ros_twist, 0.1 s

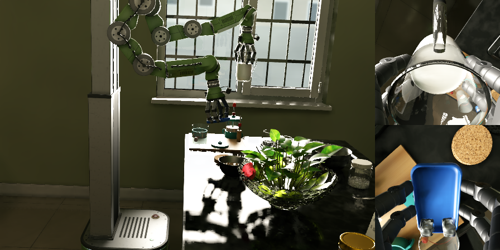R 450 -185 924, 21 -16 -97, -61 -79 -1, 55, tips 18 -36 146, 18 35 146, -18 35 146, -18 -36 146. L 606 213 1162, 0 0 -100, 50 -86 0, 65, tips 19 42 146, 18 -39 146, -18 -40 146, -18 43 146. Base. Camera 282 -2035 1354, 1 97 -24, 100 0 4

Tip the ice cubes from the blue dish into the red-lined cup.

right_twist: {linear: {x: -0.008, y: 0.004, z: 0.000}, angular: {x: 0.04, y: 0.02, z: 0.05}}
right_gripper: {position: 0.040}
right_thumb: {thumb_x: 0.000, thumb_y: 0.000, thumb_z: 0.000}
right_index: {index_x: 0.000, index_y: 0.000, index_z: 0.000}
right_middle: {middle_x: 0.000, middle_y: 0.000, middle_z: 0.000}
right_ring: {ring_x: 0.000, ring_y: 0.000, ring_z: 0.000}
left_twist: {linear: {x: 0.000, y: 0.000, z: 0.000}, angular: {x: 0.00, y: 0.00, z: 0.00}}
left_gripper: {position: 0.050}
left_thumb: {thumb_x: 0.000, thumb_y: 0.000, thumb_z: 0.000}
left_index: {index_x: 0.000, index_y: 0.000, index_z: 0.000}
left_middle: {middle_x: 0.000, middle_y: 0.000, middle_z: 0.000}
left_ring: {ring_x: 0.000, ring_y: 0.000, ring_z: 0.000}
cmd_vel: {linear: {x: 0.000, y: 0.000}, angular: {z: 0.00}}
